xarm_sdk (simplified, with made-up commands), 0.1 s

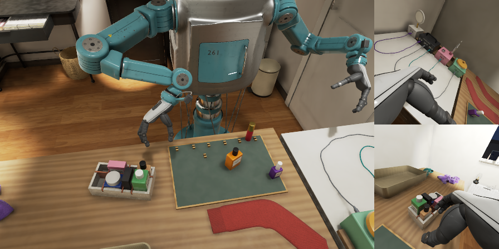R 448 -296 149, 48 4 -88, 8 -100 1, 64, tips 16 7 125, 21 86 125, 4 86 125. L 403 401 208, 43 -81 -41, -68 -59 44, 96, tips 15 12 123, 21 -106 124, 4 -106 125. Base. Camera 983 -286 802, -67 11 -74, 16 99 0
right.set_servo_cartesian([447.9, -296.2, 149.4, 179.6, -28.5, 5.0])
right.set_gripper_position(567)
right.move_thumb(15.6, 7.0, 124.6)
right.move_index(21.1, 86.0, 125.3)
right.move_middle(3.8, 86.1, 125.3)
left.set_servo_cartesian([403.0, 401.2, 208.1, 133.2, -53.0, -9.0])
left.set_gripper_position(850)
left.move_thumb(15.1, 12.0, 123.1)
left.move_index(21.2, -105.6, 124.2)
left.move_middle(4.0, -106.2, 125.3)
base.move(0.0, 0.0, 0.0)

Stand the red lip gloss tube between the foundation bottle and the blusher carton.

right.set_servo_cartesian([438.5, -244.2, 148.6, 180.0, -27.5, 11.1])
right.move_thumb(15.4, 6.7, 124.6)
right.move_index(21.1, 86.2, 125.3)
right.move_middle(3.8, 86.3, 125.3)
left.set_servo_cartesian([403.1, 401.4, 207.8, 133.2, -53.0, -9.0])
base.move(-0.1, -0.2, 0.0)
